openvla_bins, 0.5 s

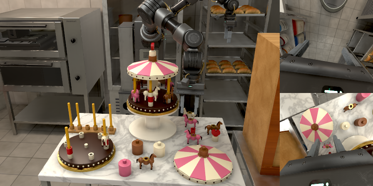R 203 73 1137, -3 98 21, -98 -7 20, 44. L 552 -343 1730, 2 92 40, 13 -40 91, 110. Base. Camera 755, -2 -92 -40

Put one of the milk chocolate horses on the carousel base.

157 126 161 136 60 99 101 128 128 128 128 128 128 255 128 128 128
